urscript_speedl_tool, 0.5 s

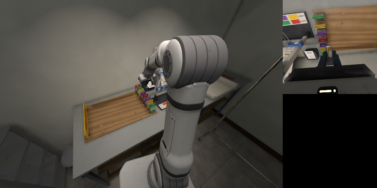R 23 437 600, -17 93 31, -89 0 -46, 19. Base. Head -14 41. Camera 715, 0 66 75, 100 0 0

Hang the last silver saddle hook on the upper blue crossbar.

speedl(in_tool([0.059, -0.190, -0.124, 0.00, 0.02, 0.00]), a=5)
rq_move(255)
set_base([0.000, 0.000, 0.000])
set_head([0.00, 0.00])
